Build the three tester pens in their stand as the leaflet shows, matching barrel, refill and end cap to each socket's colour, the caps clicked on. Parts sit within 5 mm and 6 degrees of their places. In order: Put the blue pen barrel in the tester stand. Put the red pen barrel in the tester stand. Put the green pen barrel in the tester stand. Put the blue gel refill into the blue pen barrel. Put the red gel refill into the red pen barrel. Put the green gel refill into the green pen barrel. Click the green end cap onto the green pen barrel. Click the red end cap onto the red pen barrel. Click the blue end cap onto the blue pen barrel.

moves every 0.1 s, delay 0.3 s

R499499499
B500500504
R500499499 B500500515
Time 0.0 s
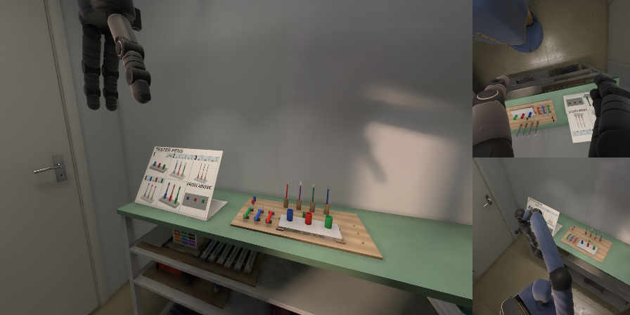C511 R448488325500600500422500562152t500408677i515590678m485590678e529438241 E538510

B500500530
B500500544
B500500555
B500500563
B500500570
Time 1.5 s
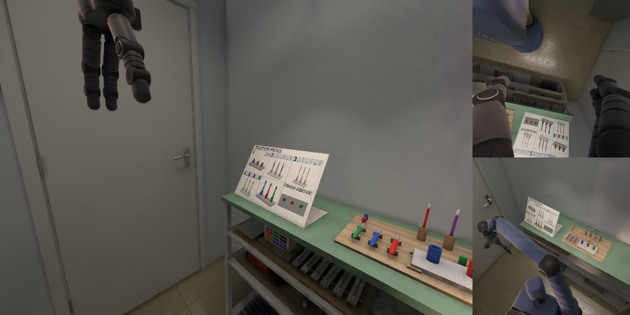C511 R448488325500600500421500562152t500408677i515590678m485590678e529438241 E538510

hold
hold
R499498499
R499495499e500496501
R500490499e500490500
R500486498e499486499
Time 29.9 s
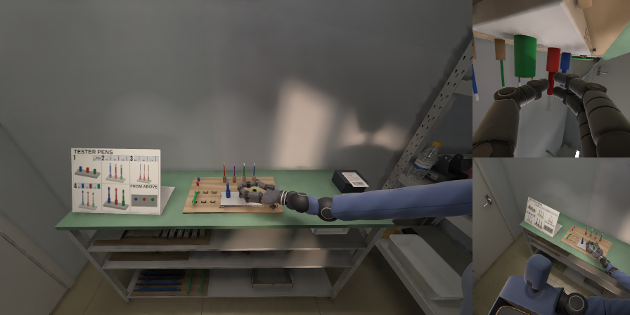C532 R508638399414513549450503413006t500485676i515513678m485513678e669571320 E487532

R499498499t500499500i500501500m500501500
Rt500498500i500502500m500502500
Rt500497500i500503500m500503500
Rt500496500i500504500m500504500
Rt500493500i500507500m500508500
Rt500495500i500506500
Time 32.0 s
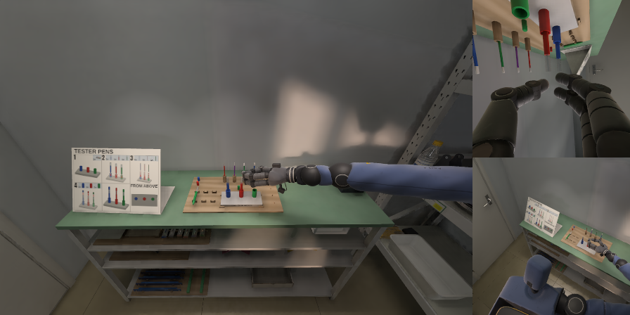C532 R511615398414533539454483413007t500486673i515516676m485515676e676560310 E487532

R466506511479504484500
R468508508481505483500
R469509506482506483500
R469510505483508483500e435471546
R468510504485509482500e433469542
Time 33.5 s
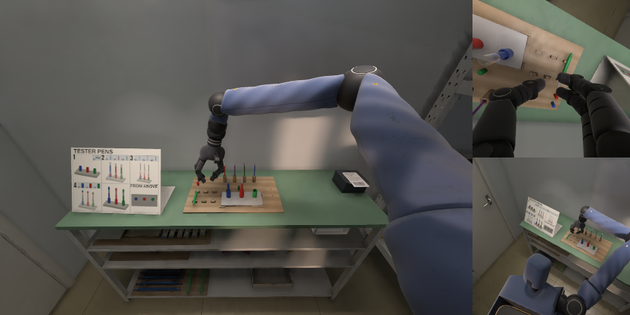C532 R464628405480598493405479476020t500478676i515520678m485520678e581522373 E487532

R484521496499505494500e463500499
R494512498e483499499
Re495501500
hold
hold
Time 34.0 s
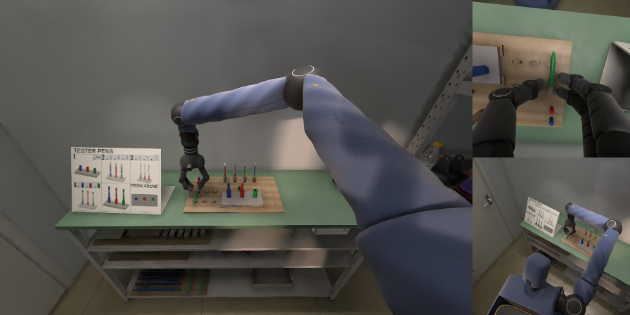C532 R450640403500599487400500498020t500478676i515520678m485520678e548523376 E487532

R499509499
R500519499
R500522499
R500517499501501500500
R500509498
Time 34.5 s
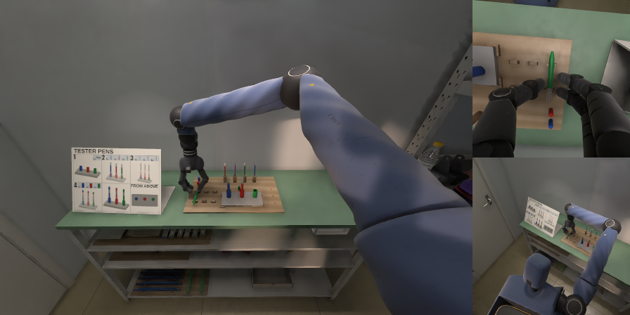C532 R449643403500599488400500499020t500478676i515520678m485520678e546523376 E487532

hold
R499498499
hold
Rt500504500i500497500m500497500
R499499499t500505500i500496500m500496500
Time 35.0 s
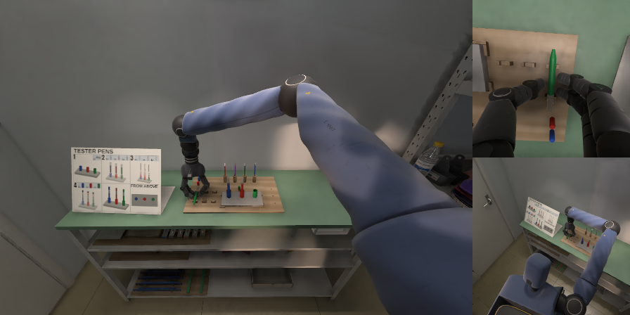C532 R449651403500599488400500499020t500478676i515520678m485520678e546529377 E487532

Rt500505500i500496500
Rt500505500i500496500m500496500
Rt500505500i500496500m500496500
Rt500502500i500496500
Rt500502499i500499500m500499500
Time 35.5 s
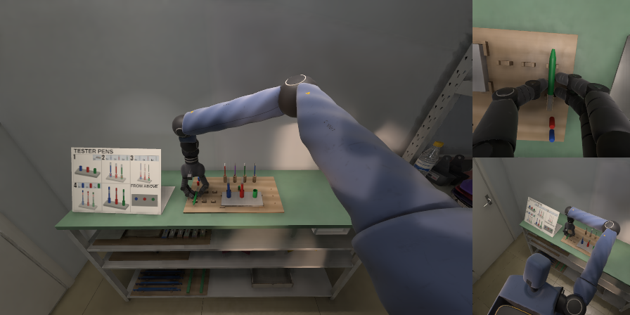C532 R449651403500599488400500499012t500483676i515517678m485517678e546529377 E487532

Rt500506497i500496498m500496498
Rt500511495i500493497m500493497
Rt500512495i500492497m500492497
Ri500492497m500492497
hold
hold
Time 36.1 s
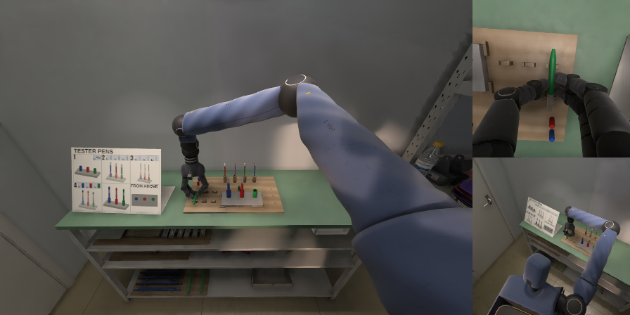C532 R449651403500599488400500499007t500485676i515514678m485515678e546529377 E487532

R499485499e499492498
R501470498e502483496
R505456495e508472493
R512450492500499501500e516465491
R522453487502495505500e540468491
R531462483504490510500e564479491
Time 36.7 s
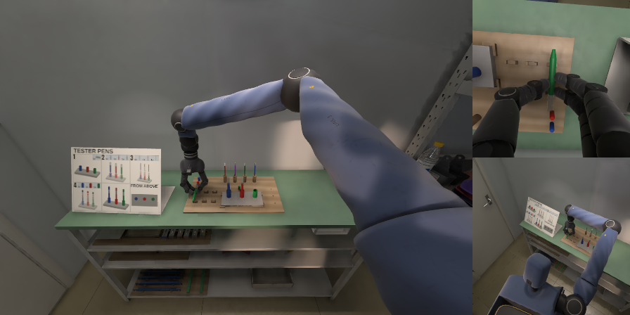C532 R450642402500599488400500499006t500486676i515514678m485515678e547524376 E487532

R533475483505487514500
R530485485507486515500
R527491486508486516500
R526494485509486516500
R526495486511487516500
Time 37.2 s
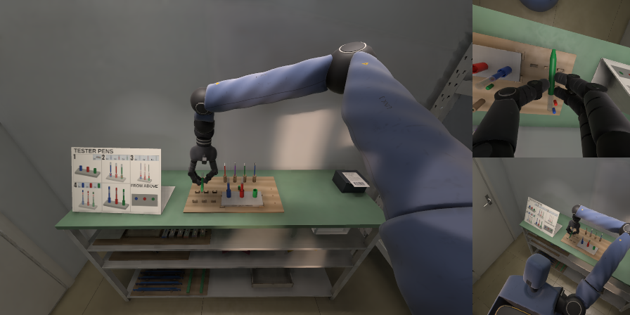C532 R463623396485599495403484483006t500486676i515514678m485515678e573510371 E487532

R526496488512488517500e577524476
R527496490513488517500
R527496493514489516500
R526497494515490516500
R526498496516491516500
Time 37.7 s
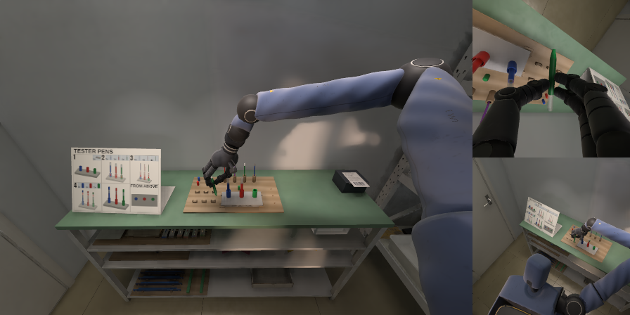C532 R477620390457590508418464455006t500486676i515514678m485515678e614518361 E487532

R527497498517493516500
R527497499518493515500e559539452
R528498501521494516500e556539447
R530498504523495516500e554542443
R532497507524496516500
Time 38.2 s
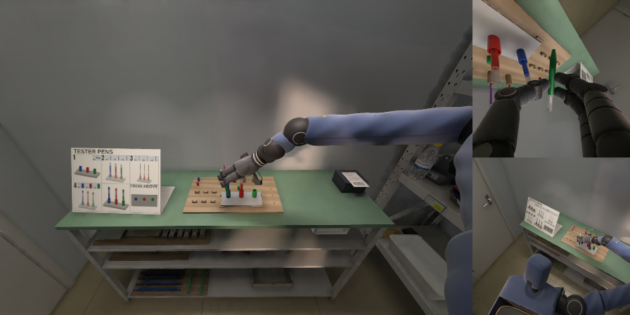C532 R490618388431569523438461431006t500486676i515514678m485515678e649537342 E487532

R533498509525498515500
R535499512526500514500
R538502514526502512500
R540510516521503510500
R537517514515502507500
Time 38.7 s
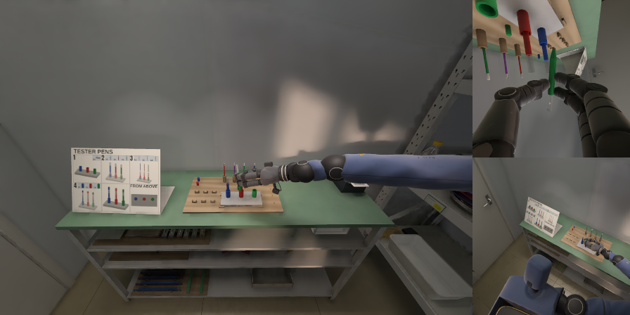C532 R506615393415535540452481414006t500486676i515514678m485515678e673556315 E487532

R524522509509501504500e502508495
R509523504
R501514501
R499505499
hold
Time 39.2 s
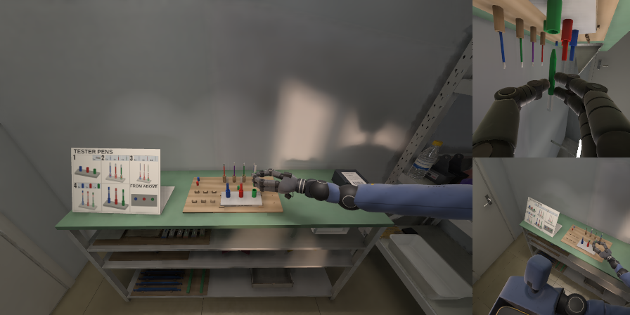C532 R523622400413512549451500413006t500486676i515514678m485515678e680564302 E487532

hold
R500505500499500499500
R500511500499500498500t500509496i500491496m500491496
R500515499
R500517499
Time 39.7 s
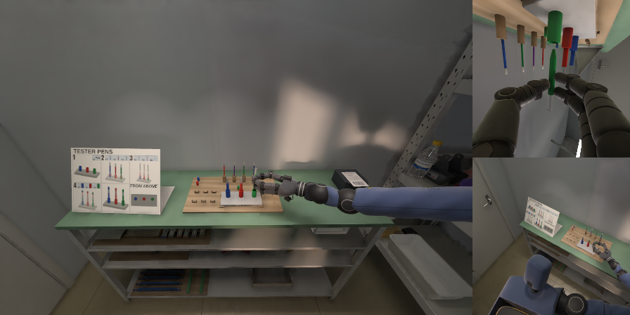C532 R524625400413511549451500413006t500486676i515514678m485515678e679565304 E487532

R500517499
R499515499
R499510498
R499506498
R499502499
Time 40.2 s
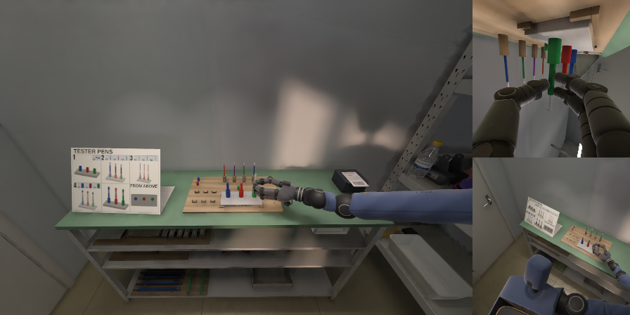C532 R524634400414513549451500413006t500485676i515514677m485514677e678567306 E487532

hold
hold
Rt500508497i500494498m500494498
Rt500503499i500498499m500498499
R499498499t500499500i500501500m500501500
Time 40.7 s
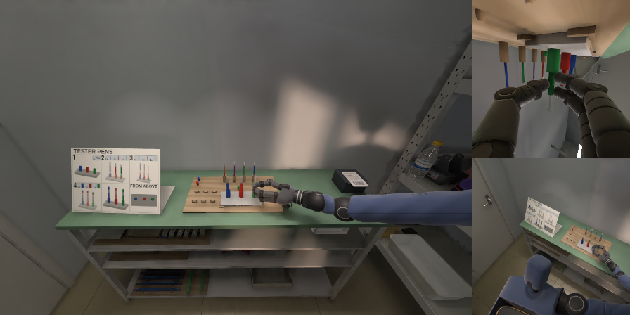C532 R524637400414513549451500413006t500485676i515514677m485514677e677569308 E487532

Rt500498500i500502500m500502500
Rt500497500i500503500m500503500
Rt500496500i500504500m500504500
Rt500493500i500506500m500506500
hold
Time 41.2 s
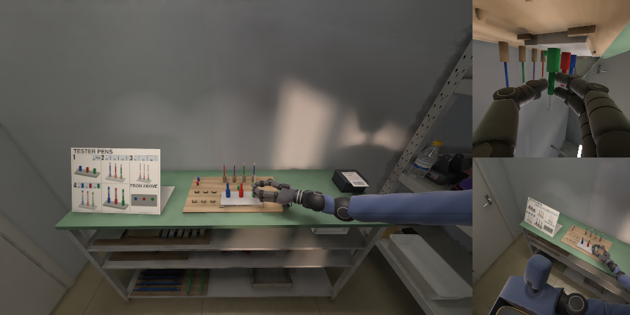C532 R524637400414513549451500413010t500483676i515516677m485516677e677569307 E487532

Ri500504501m500503501
hold
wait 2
R508487494t500505500i500495500m500495500
R515475490498500499500
R513466491491498496500t500501500i500499500m500499500
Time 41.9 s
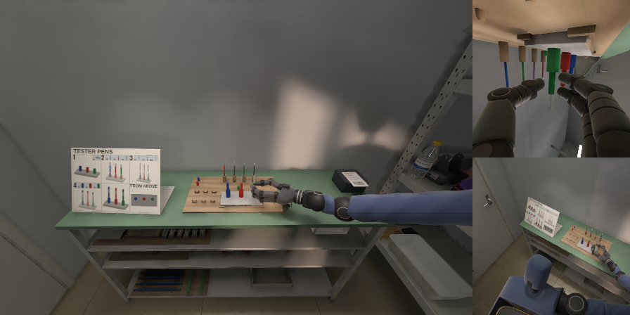C532 R524637400414513549451500413024t500476676i515523678m485523678e677569307 E487532

R506464495483497492500t500504499i500496499m500496499
R501465500478498489500t500501500i500498500m500499500
R499468504475499487500t500505499i500495499m500495499
R497472509474500486500t500500501i500501500m500500501
R496477517474502484500i500501500m500501500
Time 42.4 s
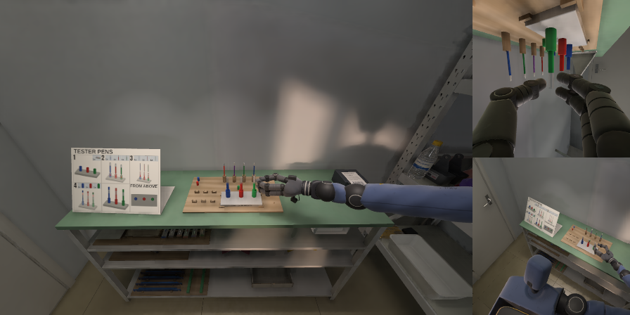C532 R529625397414523545452491413017t500480676i515519678m485519678e683563296 E487532

R495483522474504482500m500501500e471467553
R494488524475507481500t500499500
R493491525476509481500
R492495524478511481500
R493497524480513480500
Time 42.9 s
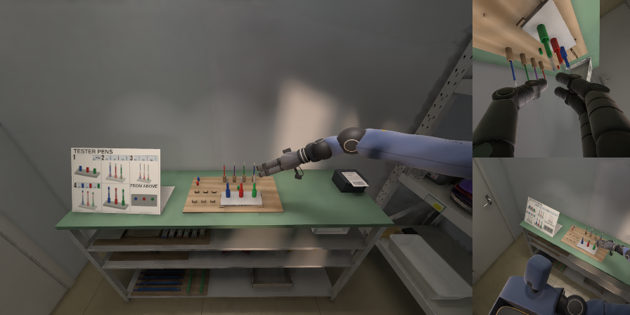C532 R529614403425561527445466424013t500482677i515517678m485517678e676551309 E487532

R493498524481514480500
R492499524483515481500
R492501525484517481500e435468547
R492502527485518481500
R492503528487519481500
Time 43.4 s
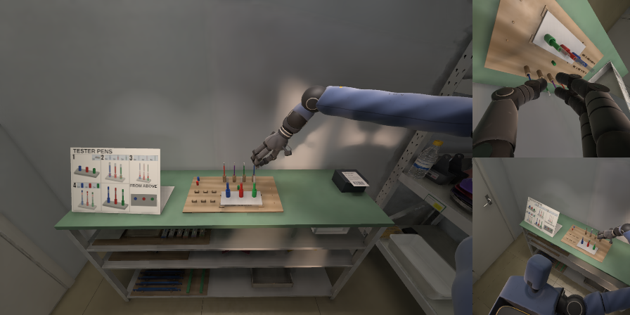C532 R527613416454588509419463454014t500481677i515517678m485517678e651533339 E487532

R493505527489518483500e430482535
R493505524493513487500e441482525
R495504518496508492500e457485515
R498501508499504496500e476492508
hold
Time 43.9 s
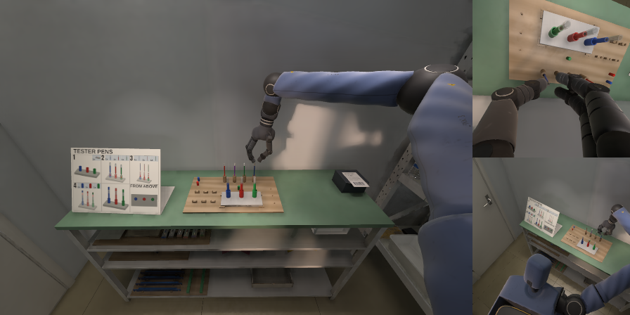C532 R525615430484598494402483492014t500481677i515517678m485517678e617520360 E487532

R500499499
hold
hold
hold
R498499499
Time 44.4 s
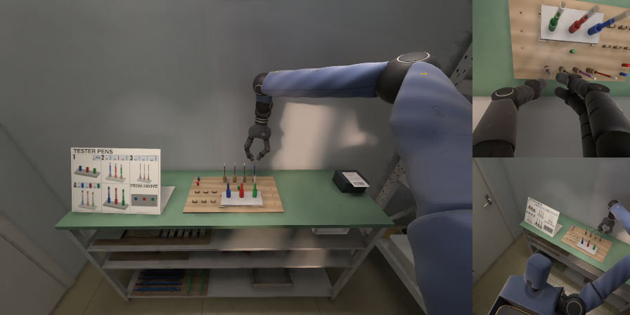C532 R525617435490599491401490500014t500481677i515517678m485517678e607515363 E487532

hold
hold
R500507498e496500502
R500516497e496498501
R500517498e497502502
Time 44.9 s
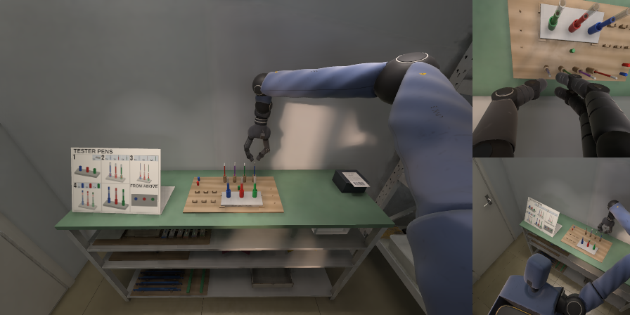C532 R524617435490599492400490500014t500481677i515517678m485517678e607515363 E487532

R500513498
R499507498
hold
R499498499
hold
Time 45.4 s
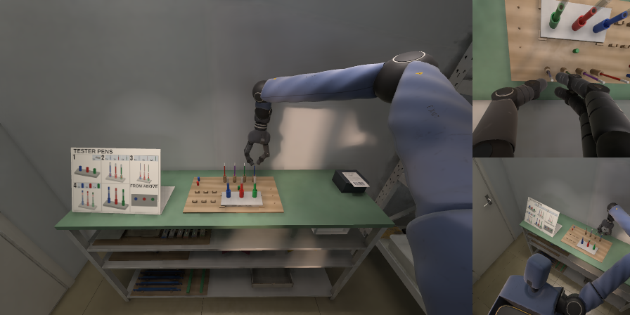C532 R525624435490599491400490500014t500481677i515517678m485517678e606515363 E487532

hold
hold
hold
R500498498
hold
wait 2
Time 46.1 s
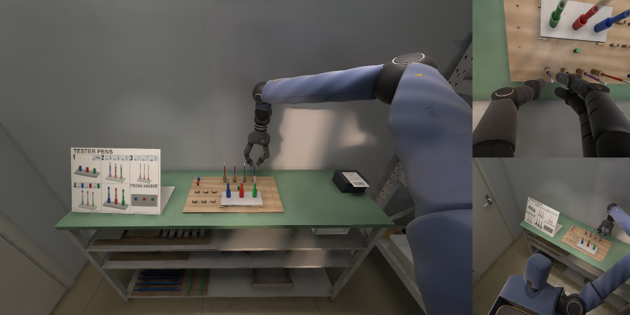C532 R525625435490599492401490500014t500481677i515517678m485517678e606515363 E487532

Rt500505500i500495500m500495500
R498498499
Rt500505500i500495500
Rt500505500i500495500m500495500
R499499499t500505500i500495500m500495500
Rt500505500i500495500m500495500
Rt500501499i500499499m500499499
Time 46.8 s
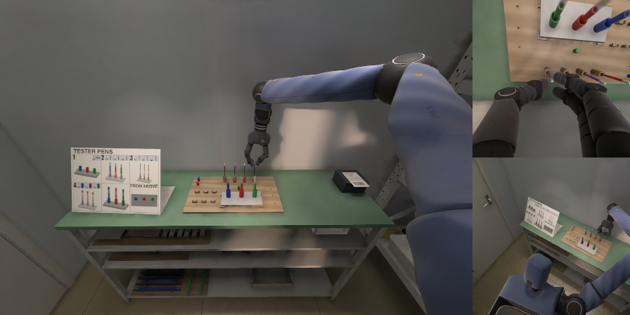C532 R524625435490599492401490500005t500486677i515513678m485513678e606515363 E487532

Rt500503498i500497498m500499499
R499497498t500506497i500495497m500497498
R498486498i500494498
R496474496t500506498i500494498m500497499e495486497
R489466489e490471493
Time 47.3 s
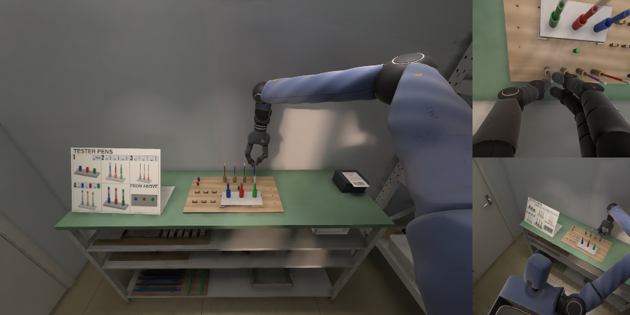C532 R524625435490599492401490500000t500489676i515510678m485508677e606515364 E487532

R482463482i500493497m500498499e489471493
R475465477e490479495
R472470474e490483496
R470474472e486477494
R469475470e486477494
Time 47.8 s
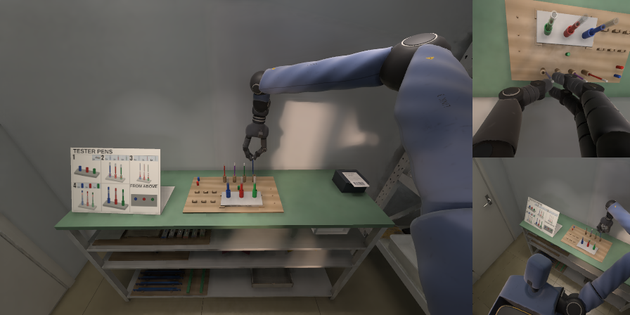C532 R520612431490599492401490499000t500491676i515510678m485506676e604505360 E487532

R467476469e487483496
R468477470
R469479471
R472481473
R478484478
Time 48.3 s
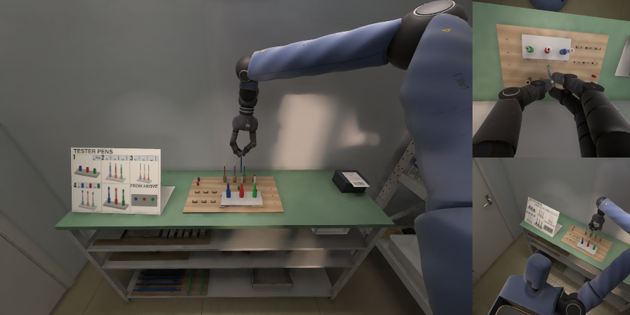C532 R504598416490599492400490500000t500491676i515510678m485506676e599493356 E487532

R484488484
R491493491
hold
hold
hold
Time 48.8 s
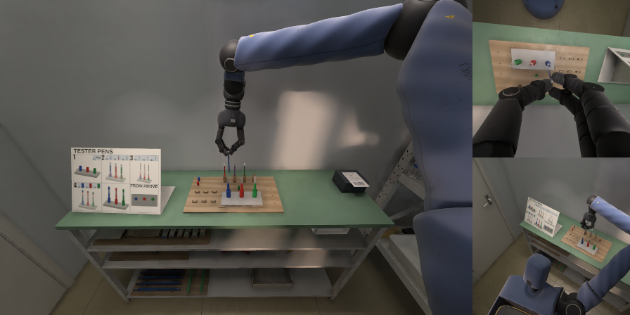C532 R491589404490599492400490500000t500491676i515510678m485506676e594488356 E487532

R500500497499500500500
R500501495
R499502496e500501501
R499503498
R499505499
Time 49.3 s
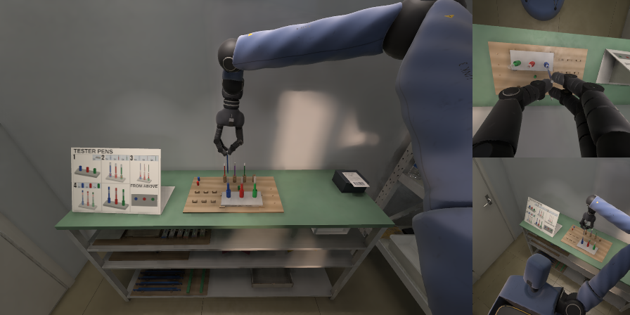C532 R491589403490599491401490500000t500491676i515510678m485506676e594488356 E487532

R499509499
R499513499
R499517498
R499524498
R499531499e500517509
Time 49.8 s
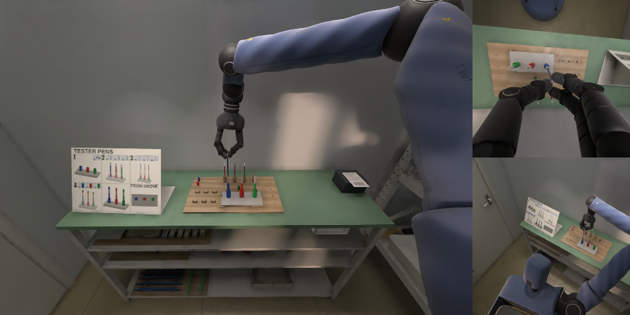C532 R491593403490599491400490500000t500491676i515510678m485506676e594490357 E487532

R499534498e500518509
R499534498e501519509
R500529498
R500522499
R499512499
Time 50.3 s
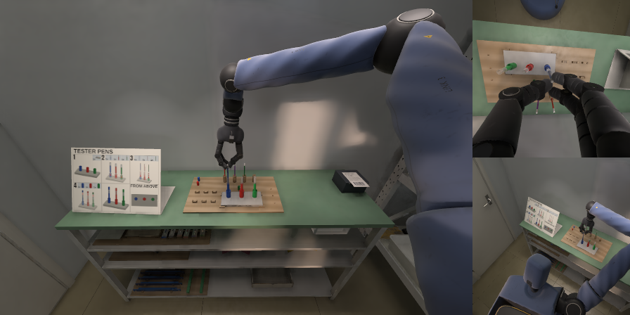C532 R491607403490599491400490500000t500491676i515510678m485506676e594497360 E487532

R499507498
hold
hold
hold
Rt500503499i500496499m500499500
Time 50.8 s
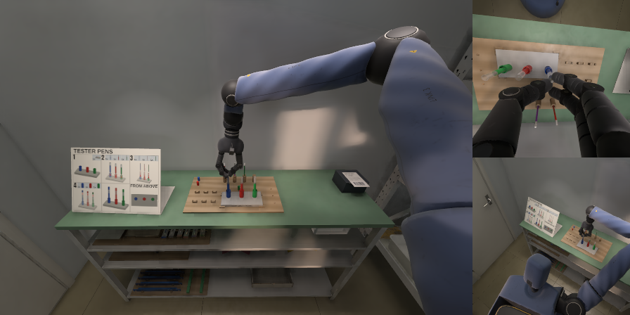C532 R491619403490599491400490500000t500491676i515510678m485506676e594503363 E487532

Rt500499500i500499500m500499500
Rt500498500i500502500m500502500
Rt500497500i500503500m500503500
Rt500497500i500504500m500505500
Rt500492500i500507500m500509501
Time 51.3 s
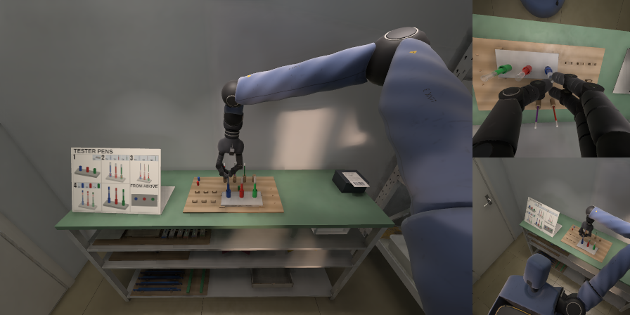C532 R491619403490599491401490500000t500491676i515510678m485506676e594503363 E487532

Rm500509501
Rt500494500i500504500m500507501
Rm500504501
hold
hold
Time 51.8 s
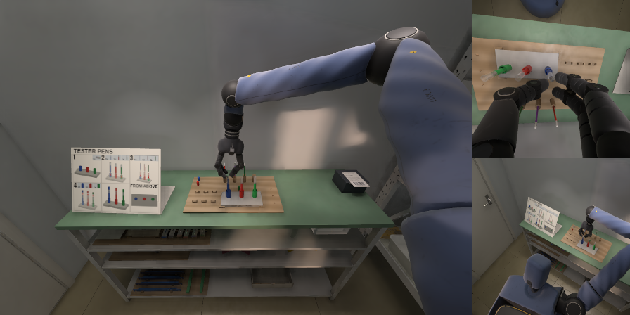C532 R491619403490599491401490500010t500483676i515517678m485514677e594503363 E487532

hold
R497491509t500502500i500498500m500499500
R495485522t500504499i500496499m500497499
R492488536t500501500i500499500m500500501e477497505
R491496546m500501500e468501509
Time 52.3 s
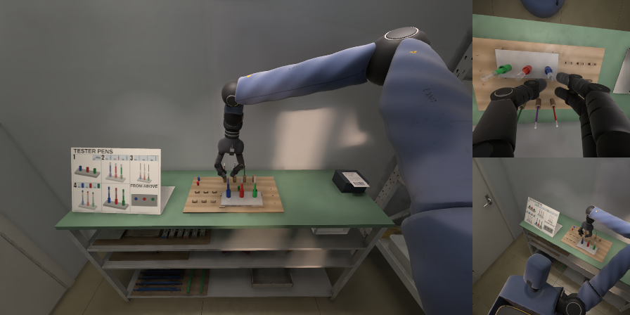C532 R491618403490599491401490500015t500480676i515518678m485518678e594503363 E487532

R490501550501501499500t500498501e465506511
R490503548i500501500e465509511
R493504537e471509509
R495504525
R497502512
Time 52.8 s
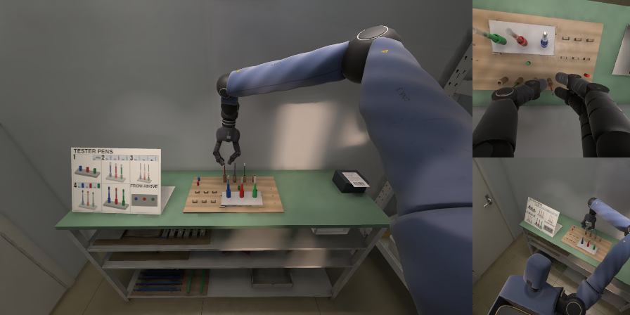C532 R486615426490599490400490500013t500481676i515517678m485517678e581502366 E487532

hold
hold
hold
hold
hold
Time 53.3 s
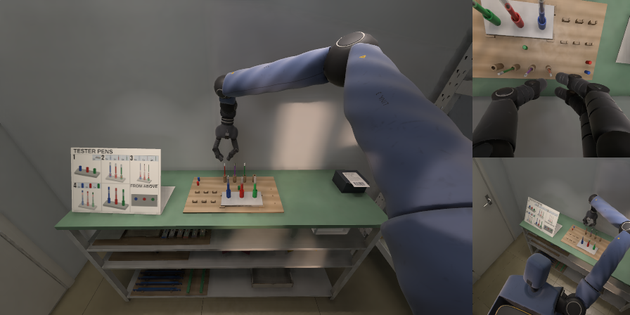C532 R485617435490599491400490500014t500481677i515517678m485518678e572505369 E487532

R499508497
R500516496
R500518497
R500513498501500500500
R499507498
hold
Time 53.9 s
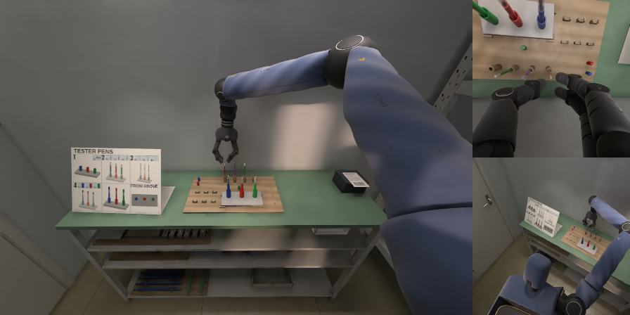C532 R485621435491599491400491500014t500481677i515517678m485518678e573507370 E487532

hold
hold
Rt500505500i500495500m500496500
hold
Rt500506500i500495500
Rt500506500i500495500m500496500
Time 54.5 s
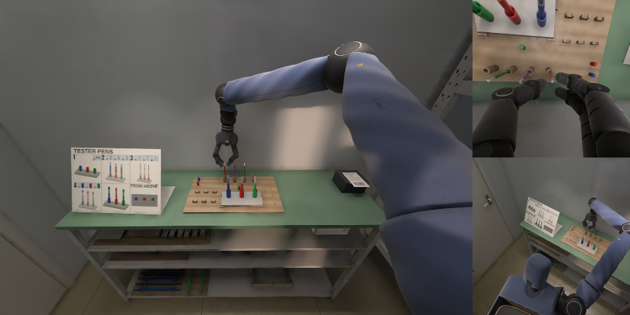C532 R485625435491599492400491500014t500481677i515517678m485518678e573510370 E487532

Rt500505500i500495500m500496500
Rt500504500i500495500m500496500
Rt500501500i500499500m500496501
Ri500500499m500496500
Rt500504498i500497498m500500499
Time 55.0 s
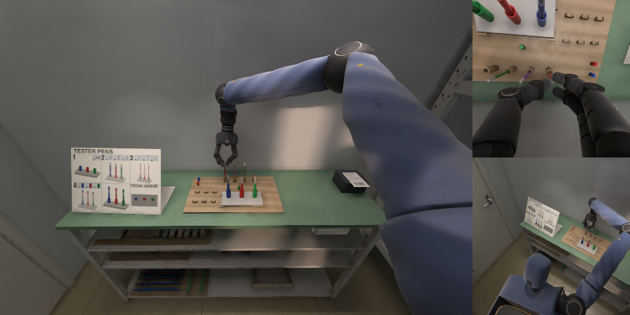C532 R485625435490599492400490500000t500489677i515511678m485512678e573510370 E487532

Rt500507497i500494498m500499498
Rt500509496i500492497m500497498
R500491498i500492497
R501479497i500491497
R505467491e505482492
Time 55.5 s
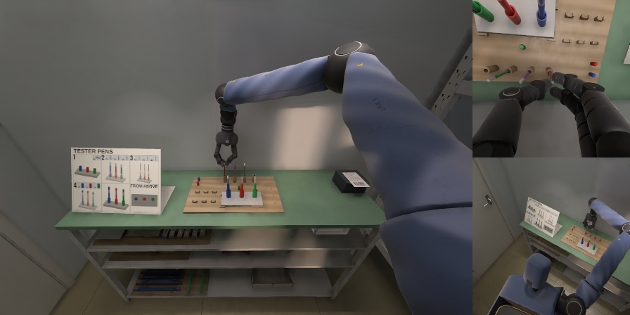C532 R485625435490599492400490500000t500491677i515510678m485508677e573510370 E487532

R511461482t500505498i500492497m500499500e514477488
R516460474t500504498i500493497m500501500e523478486
R520464469t500503499i500494498e529481485
R522468466t500504498i500493497e532484484
R523471464t500505498m500499500e533486483
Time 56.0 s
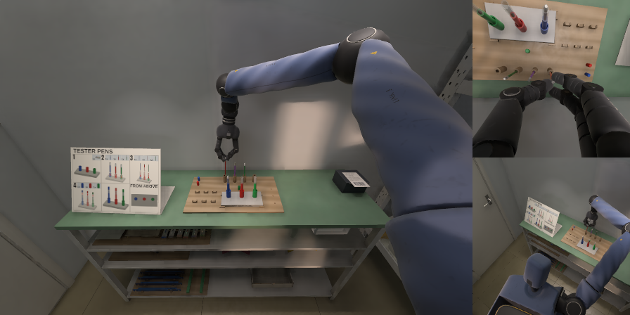C532 R488613431490599492400490500000t500492676i515510678m485507676e578502366 E487532

R523473464t500506497i500492497e532488483
R522474465t500507497m500498499e531489483
R520477469e526491485
R515482476
R508489485
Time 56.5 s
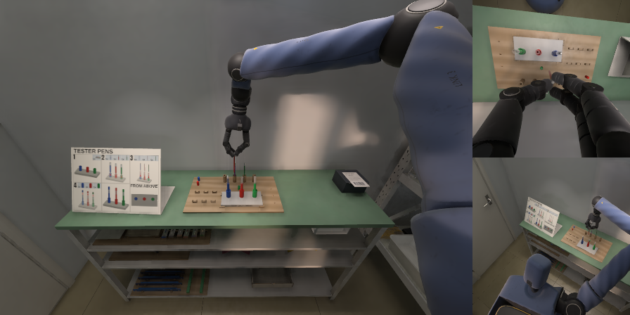C532 R500597414490599493400490500000t500492676i515510678m485507677e597492356 E487532

R503495493
Rt500505498
Rt500502499i500494498m500502501
Ri500495498
R499499498499500500500
